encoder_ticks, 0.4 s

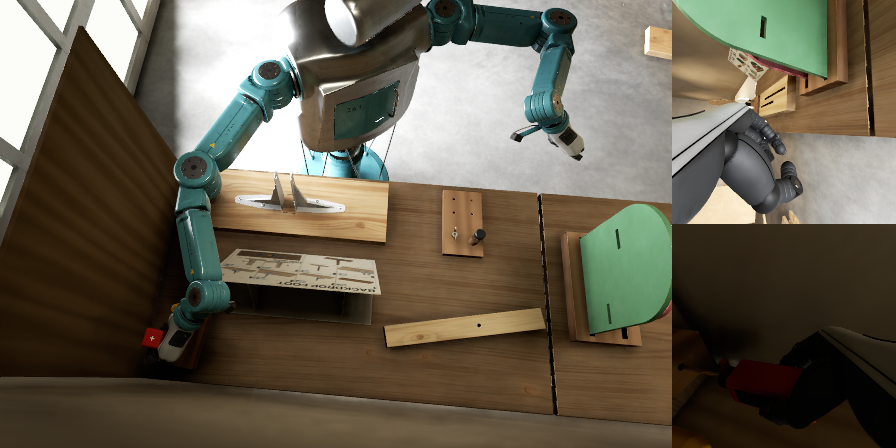R joints 103 61 -96 52 38 -75 22, 521 -727 236, -41 -56 -72, 79 -61 2, 36, tips 16 19 124, 22 70 125, 4 71 125. L joints 93 65 -77 115 45 -107 50, 488 429 227, -19 46 -87, -93 -37 0, 5, tips 18 -33 106, 18 -62 107, 6 -44 74. Torso joints 289. Base. Camera 767 -396 1294, -30 15 -94, 42 91 1
3225,2743,957,2642,2486,1198,2294,36,16,19,124,22,70,125,4,71,125,3108,2791,1174,3356,2563,835,2616,5,18,-33,106,18,-62,107,6,-44,74,289,0,0,2048

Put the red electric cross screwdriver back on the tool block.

3210,2742,958,2640,2485,1208,2305,21,18,52,114,20,48,118,4,60,121,3108,2791,1174,3356,2563,835,2616,5,18,-33,106,17,-62,107,6,-44,74,289,0,0,2048
